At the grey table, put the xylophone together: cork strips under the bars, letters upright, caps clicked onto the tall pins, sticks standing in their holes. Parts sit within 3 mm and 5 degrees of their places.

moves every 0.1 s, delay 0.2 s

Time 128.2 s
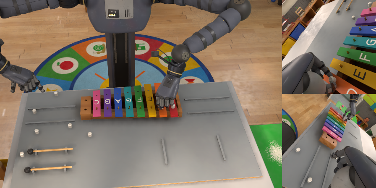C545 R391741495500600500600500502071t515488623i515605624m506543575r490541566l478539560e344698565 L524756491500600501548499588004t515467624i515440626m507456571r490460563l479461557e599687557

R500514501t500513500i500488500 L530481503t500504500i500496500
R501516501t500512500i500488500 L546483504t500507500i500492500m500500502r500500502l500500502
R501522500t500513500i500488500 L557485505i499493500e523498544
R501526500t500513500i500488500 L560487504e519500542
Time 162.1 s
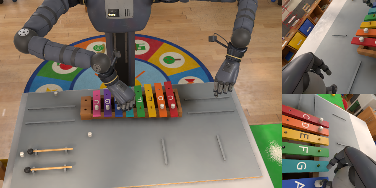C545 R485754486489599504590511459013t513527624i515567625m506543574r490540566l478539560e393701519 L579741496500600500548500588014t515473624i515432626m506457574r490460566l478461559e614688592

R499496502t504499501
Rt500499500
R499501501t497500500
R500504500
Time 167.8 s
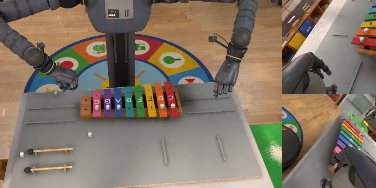C545 R424756515500600500598500520014t515526624i515567626m506543574r490540566l479539559e347701560 L579741496500600500548500588014t515473624i515432626m506457574r490460566l478461559e614688592

R475520511501492500500
R488517505500496501500
R496509501
hold
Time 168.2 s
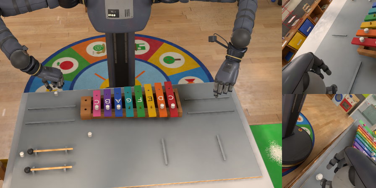C545 R409763521500600500594500535014t515526624i515567626m506543574r490540566l479539559e342700570 L579741496500600500548500588014t515473624i515432626m506457574r490460566l478461559e614688592

hold
hold
R501510499
R501517499
R500517500
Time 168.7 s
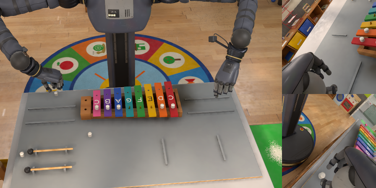C545 R409764521499600500593501536014t515526624i515567626m506543574r490540566l479539559e342700570 L579741496500600500548500588014t515473624i515432626m506457574r490460566l478461559e614688592

R500512501
hold
hold
hold
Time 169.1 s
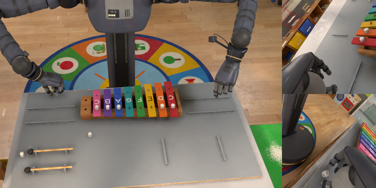C545 R409770521499600500593501536014t515526624i515567626m506543574r490540566l479539559e343702569 L579741496500600500548500588014t515473624i515432626m506457574r490460566l478461559e614688592

Rt499508500i500494500
Rt499510500
Rt500505500
Rt500505500i501493500
Rt501503499i501495499
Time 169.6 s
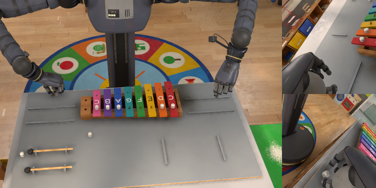C545 R409770521499600500593501536007t515532625i515564626m506543574r490540566l479539559e343702569 L579741496500600500548500588014t515473624i515432626m506457574r490460566l478461559e614688592

Rt501507497i502491497m500500497r500500497l500500498
Rt501510496i502490496
R500502500i501491497m500500497r500500497l501500497
R501495499t501509498i501492498m500500497r500500497
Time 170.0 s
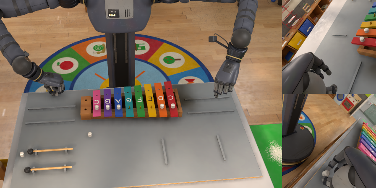C545 R409770521499600500593501536003t515534625i516561626m506543574r490540566l479539559e343702569 L579741496500600500548500588014t515473624i515432626m506457574r490460566l478461559e614688592

R503482499500501500500t501507499i500494499m500500497r500500497l501501498
R515473494500504500500m500500497r500500497l500500498e501493495
R535471486500510500500i501493498m500500497r500500497l500500498e506496482
R552477480500514500500t502507498m500500497l500500498e513500468
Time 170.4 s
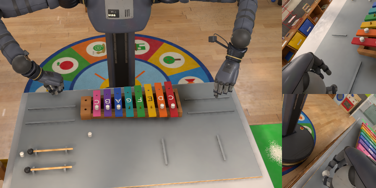C545 R409768521499600500593501536002t515534624i516560625m507544570r490540562l479539556e342701569 L579741496500600500548500588014t515473624i515432626m506457574r490460566l478461559e614688592

R560485477501516500500
R562489476500517499500t502508497m500501498r500501498l500501498
R562490476499518499500t501510497i501492497m500501498
R563490476499518499500i501490497m500501498
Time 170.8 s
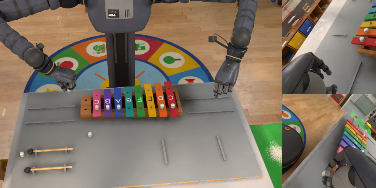C545 R429757513499600501598501518003t515534624i516560626m507544566r490540559l479540553e348701558 L579741496500600500548500588014t515473624i515432626m506457574r490460566l478461559e614688592

R563491475500518499500m500500498r499501499l500501499
R563491475500518500500t502510497e541496457
R563491475499518500500m500500499r499501499l500501499e545491459
R562493476499518500500
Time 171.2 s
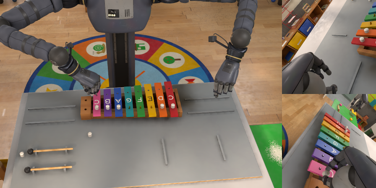C545 R455752503500600501600500492003t515534624i516560626m507545564r490541557l479541552e361703539 L579741496500600500548500588014t515473624i515432626m506457574r490460566l478461559e614688592

R560496476499517499500
R550503480499514499500r500501499
R532513487499510500500
R515516494
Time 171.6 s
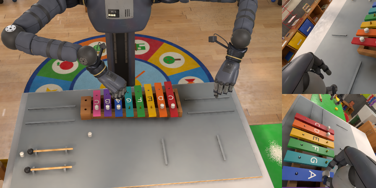C545 R479749495499600501595501470003t515534624i516560626m507545563r490542557l478542551e382701523 L579741496500600500548500588014t515473624i515432626m506457574r490460566l478461559e614688592

R504510497499502500500
R500503499
hold
hold
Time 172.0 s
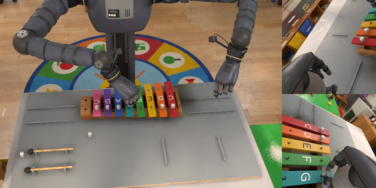C545 R491753490500600500591500459003t515534624i516560626m507545563r490543556l478542551e391703519 L579741496500600500548500588014t515473624i515432626m506457574r490460566l478461559e614688592

R499506501
R499510501
R499511500
R500509500
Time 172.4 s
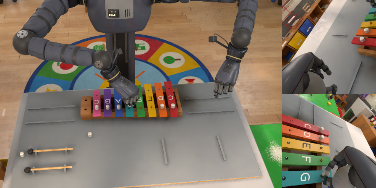C545 R491753490500600500591500459003t515534624i516560626m507545563r490543556l478542551e391703520 L579741496500600500548500588014t515473624i515432626m506457574r490460566l478461559e614688592

R500506500
hold
hold
hold
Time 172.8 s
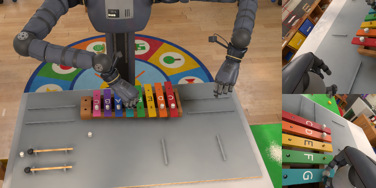C545 R491757490500600500591500459003t515534624i516560626m507545563r490543556l478542551e391705520 L579741496500600500548500588014t515473624i515432626m506457574r490460566l478461559e614688592

hold
hold
R499502500
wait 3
Rt501505499i501495499
Rt500499500i500499500
Rt500498500i500501500
R500502500t500497500i500503500
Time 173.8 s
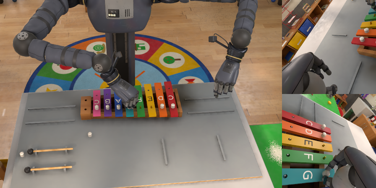C545 R491757490500600500591500459003t515535624i516560626m507545563r490543556l478542551e391705520 L579741496500600500548500588014t515473624i515432626m506457574r490460566l478461559e614688592

Rt500496500i499504500
Rt500494500i499507499m500500502r500499502l500499501
Ri499505499m500500504r500497503l500499503
Rm500499504r500498506
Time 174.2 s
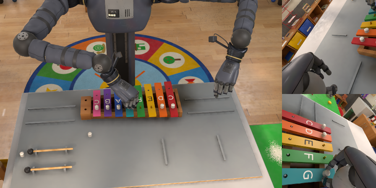C545 R490757490500600500591500459007t515531624i515563626m507545563r490543556l478542551e391705520 L579741496500600500548500588014t515473624i515432626m506457574r490460566l478461559e614688592

Rm500499507r500499504l501498506
Rm499500504l500500503
R500498500i500499500m499501504r500500502l500500503
R500492501m500500502r500500502l500500502e499490499
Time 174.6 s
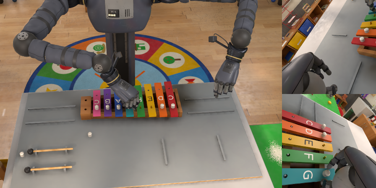C545 R490757490500600500591500459014t515527624i515568625m507544568r490540561l478540555e391705520 L579741496500600500548500588014t515473624i515432626m506457574r490460566l478461559e614688592

R504489499501500501500m500500502
R510489495502500504500m500500502r500500502
R514494492503500506500m500500502r500500502l501500501
R513499491503500506500m500500502r500500502
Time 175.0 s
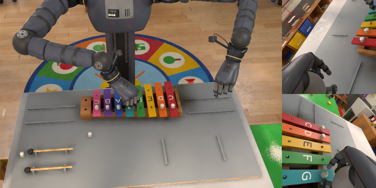C545 R491754490499600500591501459014t515527624i515568625m506544572r490540563l478540558e392703519 L579741496500600500548500588014t515473624i515432626m506457574r490460566l478461559e614688592

R509503494502500505500
R504504498r500500501
R501506500
R499510500
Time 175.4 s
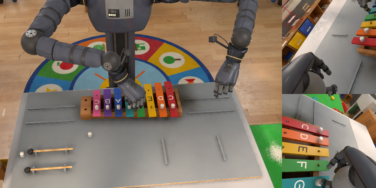C545 R496753487491599504591510459014t515527624i515568625m506544574r490540565l479540559e401700516 L579741496500600500548500588014t515473624i515432626m506457574r490460566l478461559e614688592

R499513500
R499517500
R499518500501500500500
R498518500t501501501
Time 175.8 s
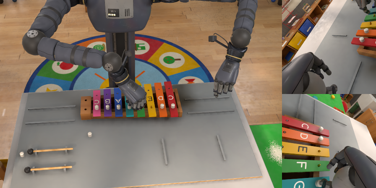C545 R496754487491599504591510459014t515526624i515568625m506544574r490540566l479540559e402701516 L579741496500600500548500588014t515473624i515432626m506457574r490460566l478461559e614688592

hold
hold
R497512500t502502501
R497506500
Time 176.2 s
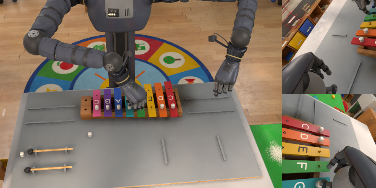C545 R497754487490599505591511459015t514525624i515568625m506544574r490540566l479540559e403701516 L579741496500600500548500588014t515473624i515432626m506457574r490460566l478461559e614688592

R498501499
R497497500t502501500
R491496505498500495500
R486497509496500492500t500499500
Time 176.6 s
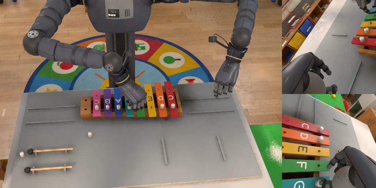C545 R496753487490599505591511459014t515527625i515568625m506544574r490540566l479540559e402701516 L579741496500600500548500588014t515473624i515432626m506457574r490460566l478461559e614688592

R486504509496500493500
R490510506498500495500t499499500e481503507
R495513503
R499513500
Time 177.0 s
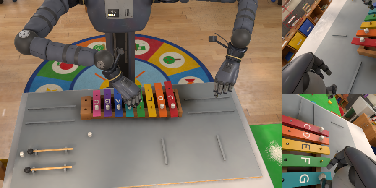C545 R491753490499600501591502459014t516527625i515568625m506544574r490540566l479540559e393703519 L579741496500600500548500588014t515473624i515432626m506457574r490460566l478461559e614688592

R500509501500500500500
hold
hold
hold
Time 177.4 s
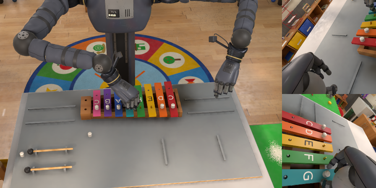C545 R491757490500600501591500459014t515527625i515568625m506544574r490540566l479540559e391704520 L579741496500600500548500588014t515473624i515432626m506457574r490460566l478461559e614688592

Rt500505500i500497500
Rt500506500i500496500
hold
Rt500505500i501496500
Rt500505500i501496500
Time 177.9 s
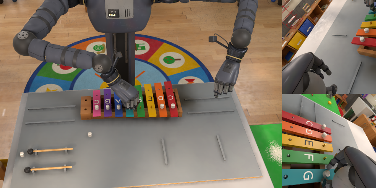C545 R491757490500600501591500459010t515530625i515566625m506544574r490540566l479540559e391704520 L579741496500600500548500588014t515473624i515432626m506457574r490460566l478461559e614688592

Rt500505500i501496500
Rt500500499i500496500
Rt500503499i500499500
Rt500504498i500498499m500500499r500500499l500500499
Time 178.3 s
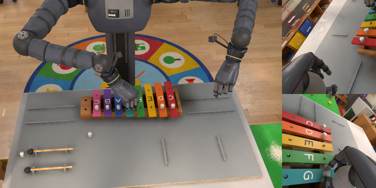C545 R491757490500600501591500459004t515534625i516561626m506544574r490540566l479540559e391704520 L579741496500600500548500588014t515473624i515432626m506457574r490460566l478461559e614688592

R500500500t500506499m500500498r500501498l500500498
R500499500t500505499i500498499m500500497
Rr500501498
hold
Rm500500499l500500499
hold
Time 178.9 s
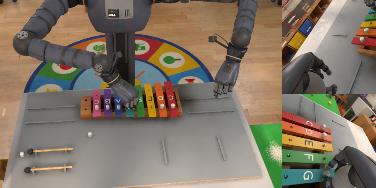C545 R491757490500600501591500459003t515534625i516561625m506544572r490541564l479540557e391704520 L579741496500600500548500588014t515473624i515432626m506457574r490460566l478461559e614688592

R500498499t500503499
R497488498t500501500i500499500
R491480494t500499500i500501500l500500501
R475487484500498500500t500497500i500503500m500500501
R458500474500497500500t500491500i500507500m500500502r500500502l500500502
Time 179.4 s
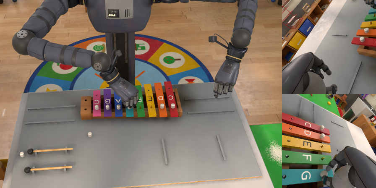C545 R490753490500600500591500459002t515535625i516561625m507544571r490541563l478540557e391703520 L579741496500600500548500588014t515473624i515432626m506457574r490460566l478461559e614688592

R448513467500496500500i499505500
R445519465500496500500m500500502
R446523466500496500500t500498500r500499501l501500501e482509512
R450523468500497500500r500499501e487509510
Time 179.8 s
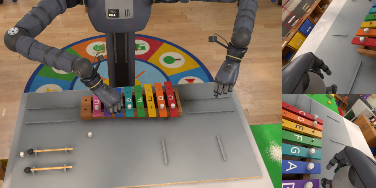C545 R472754478500600500593500463013t515527625i515566625m507544572r490541565l478540558e382703524 L579741496500600500548500588014t515473624i515432626m506457574r490460566l478461559e614688592

R462522476500497500500i500501500m500500501e493507506
R476520485e498507503
R489512493
R497505498
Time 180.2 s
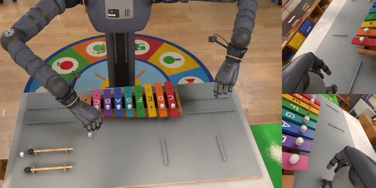C545 R454763466501600501594500467014t515526625i515567625m507544574r490540566l479540559e376708528 L579741496500600500548500588014t515473624i515432626m506457574r490460566l478461559e614688592

R500500500499500501500
R500500500
hold
R500503500
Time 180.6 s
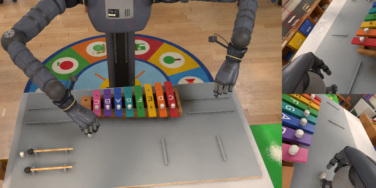C545 R452765465500600500595500468015t515526625i515567625m507544574r490540566l479540559e376709528 L579741496500600500548500588014t515473624i515432626m506457574r490460566l478461559e614688592

R500509500
R500515500
R500515500
R501512500
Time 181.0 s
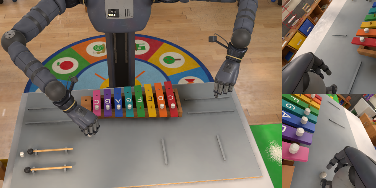C545 R452766465500600500595500467015t515526625i515567625m507544574r490540566l479540559e376709528 L579741496500600500548500588014t515473624i515432626m506457574r490460566l478461559e614688592

hold
R500502500
hold
hold
Rt500506500i500493501
